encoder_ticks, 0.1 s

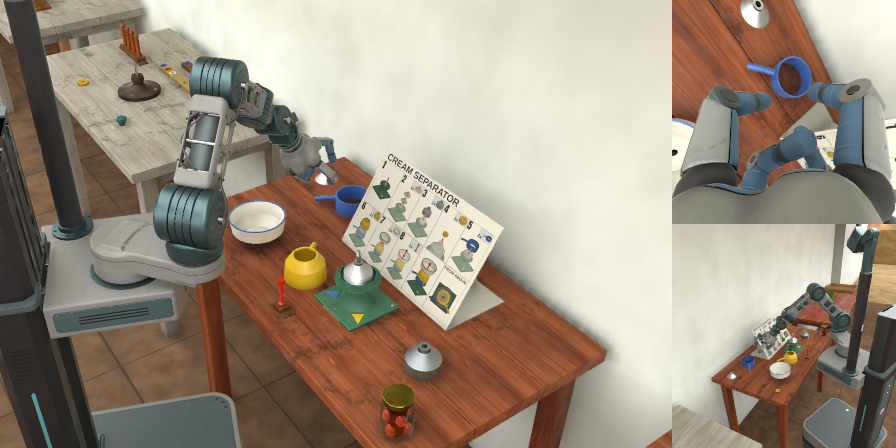R joints 32 -94 35 103 16 10 109, 535 329 156, 49 31 -82, 57 -82 3, 48, tips 0 -35 157, 52 0 157, 0 32 158, 23 0 98. Torso joints 553. Base. Camera 197 -1358 1216, 18 80 -58, 98 -22 0
2417,981,2448,3219,2234,2161,3285,48,0,-35,157,52,0,157,0,32,158,23,0,98,553,0,0,2048

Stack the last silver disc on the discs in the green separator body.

2374,1019,2507,3164,2212,2132,3261,49,0,-35,157,52,0,157,0,33,158,23,0,99,553,0,0,2048
